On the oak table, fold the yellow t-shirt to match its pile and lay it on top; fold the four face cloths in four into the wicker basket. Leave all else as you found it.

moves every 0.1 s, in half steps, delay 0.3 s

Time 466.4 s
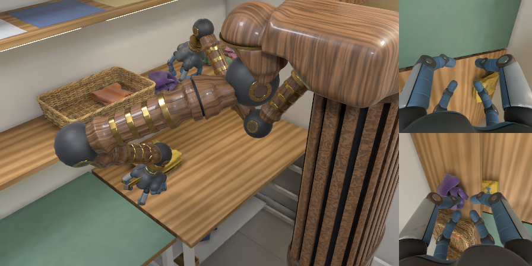C533 R473678640465585540481535408036t500472679i529500679m500528679r471500679e549690555 L434754541464586535407465491070t500544679i545500679m500455679r455500679e422630443

R474524514486520490500t500496502m500506503
R476522516486518490500
R480518518486514490500
R484514516486512492500
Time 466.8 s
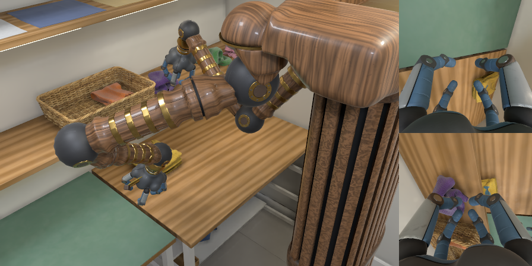C533 R466684642477591535469527409030t500475678i526500678m500524678r475500678e541684555 L434754541464586535407465491070t500544679i545500679m500455679r455500679e422630443

R488512514488512492500
R492510512490510492500
R496504506
hold
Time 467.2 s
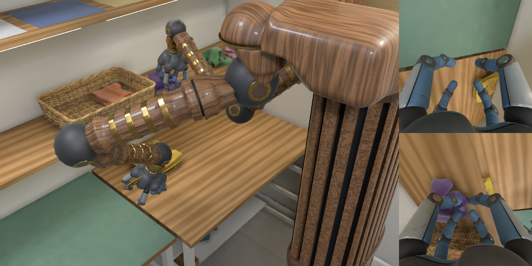C533 R462689645487595527461520410033t500474679i527500679m500526679r474500679e533676560 L434754541464586535407465491070t500544679i545500679m500455679r455500679e422630443

R504498500
hold
hold
R502504502
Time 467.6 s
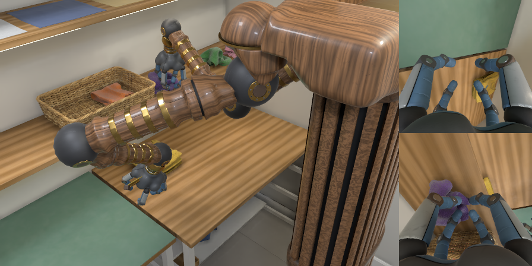C533 R461690646491597524458518411033t500474679i527500679m500526679r474500679e530672562 L434754541464586535407465491070t500544679i545500679m500455679r455500679e422630443

R504508502
R504510502
R504512502
R504514502
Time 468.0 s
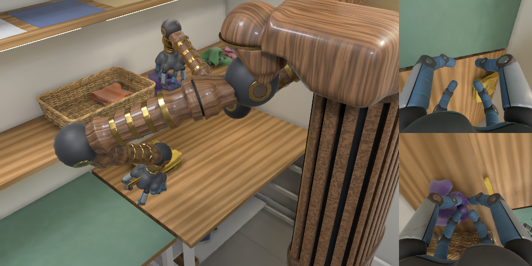C533 R460691647491597524458518411033t500474679i527500679m500526679r474500678e530672562 L434754541464586535407465491070t500544679i545500679m500455679r455500679e422630443

R506514502
R504512502
R504508502
hold
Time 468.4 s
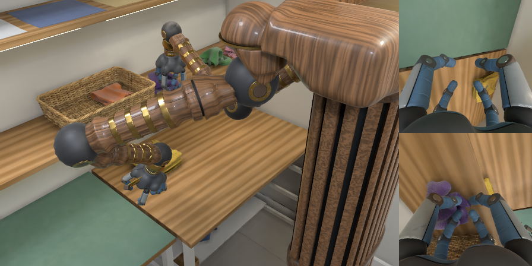C533 R461694647491597524458518411033t500474679i527500679m500526679r474500678e531673562 L434754541464586535407465491070t500544679i545500679m500455679r455500679e422630443

R504500500
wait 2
Rt500504500i496500500m500495500r504500500
hold
R504500500t500505500i495500500m500495500r504500500
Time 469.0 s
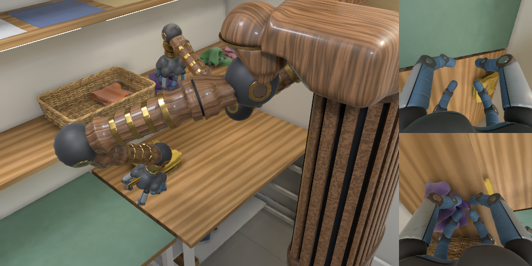C533 R461695647491597524458518411033t500474679i527500679m500526679r474500678e532674562 L434754541464586535407465491070t500544679i545500679m500455679r455500679e422630443

Rt500505500i495500500m500495500r505500500
R502500500t500505500i495500500m500495500
Rt500505500i495500500m500494500r505500500
Rt500505500i495500500m500494500r505500500
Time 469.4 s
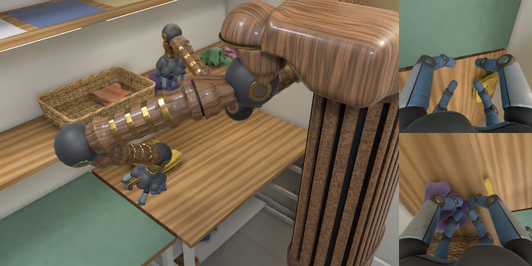C533 R461695647491597524458518411024t500478679i523500679m500522679r477500679e532674562 L434754541464586535407465491070t500544679i545500679m500455679r455500679e422630443

Rt500505500i494500500m500494500r505500500
Rt500506499i494500499m500493499r506499499
Rt500505499i493500499m501492499r506499499
Rt500502498i493500499m501492498r506498499
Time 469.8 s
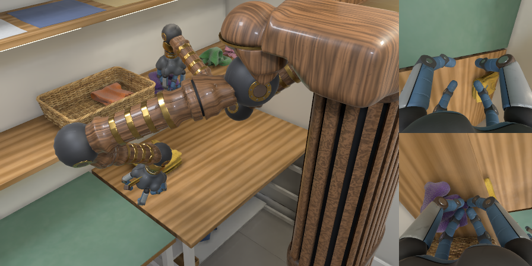C533 R461696647491597524458518411014t500483680i518500680m500516680r482501679e532674562 L434754541464586535407465491070t500544679i545500679m500455679r455500679e422630443

Ri493500499m500491499r505499500
Ri492501498m500495498r506499499
Rt500502499i497501498m501496497r507500499
Rt500501500r509500501
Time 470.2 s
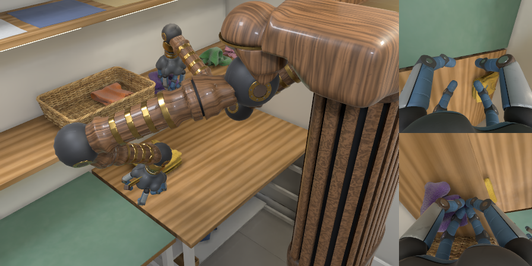C533 R461695647491597524458519411010t500484680i514499681m499513681r487501679e532674562 L434754541464586535407465491070t500544679i545500679m500455679r455500679e422630443

Rr509500500
Rt500507497i485502493m501485493r511500492
Rt500519488i466502479m500469480r528500476
R506504502t500528480i453502463m499455464r541501460
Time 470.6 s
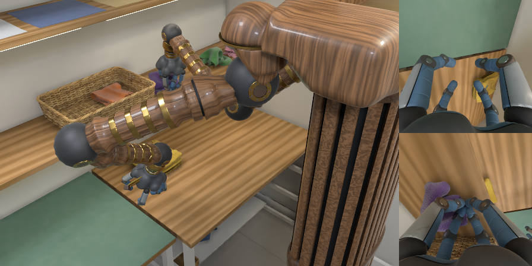C533 R460695647491597524458518411008t500484679i515498681m500512681r491500683e532674562 L434754541464586535407465491070t500544679i545500679m500455679r455500679e422630443

Rt500529478i452503459m501454460r545502457
Rt500528479i453504460r545503459
R504502500m502455461
R504504500
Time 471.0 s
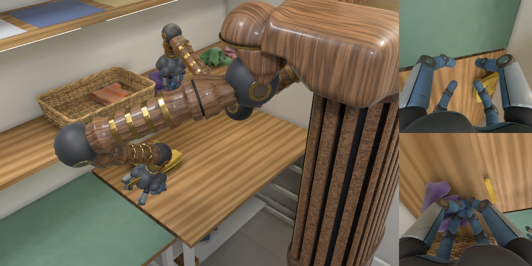C533 R461695648491597524458519411001t500488677i511496680m498508679r491497680e532674562 L434754541464586535407465491070t500544679i545500679m500455679r455500679e422630443

hold
R504504500
hold
R504506500
hold
R504506500
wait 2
R506502498500500500500
R508496496502500502500
R510490494502500504500e500502490
R512484492504500504500
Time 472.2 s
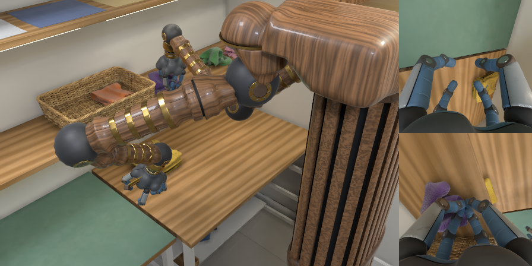C533 R461695647491596525458519411001t500488677i511496680m498508679r491497680e532674562 L434754541464586535407465491070t500544679i545500679m500455679r455500679e422630443

R514480490504500504500
R514480492504500504500
R510482494
R508486496502500502500
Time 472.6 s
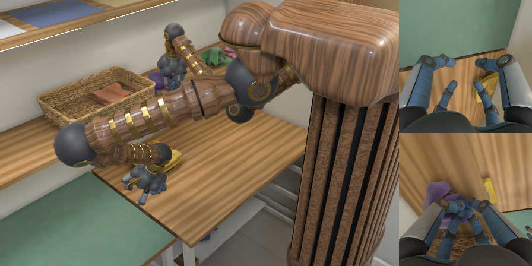C533 R462693646488595527458520411000t500488677i511496680m498508679r491497680e533675560 L434754541464586535407465491070t500544679i545500679m500455679r455500679e422630443

hold
R504498498
hold
hold
